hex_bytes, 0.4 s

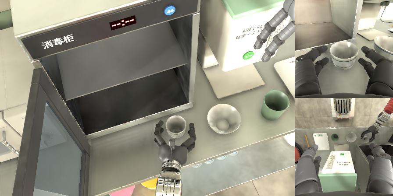R 272 579 469, 0 100 0, -96 0 -30, 126, tips 18 -74 147, 18 74 147, -18 74 147, -18 -74 147. L 10 1022 472, 12 27 95, 99 1 -13, 86, tips 18 52 146, 18 -50 146, -18 -50 146, -18 50 146. Camera 1068, -7 86 50, 100 9 0

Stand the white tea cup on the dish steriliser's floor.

7FF7FF80080080080000080080080080080080080080080080080080080080080180080080061B8007DC8078008438008008438008007BD800
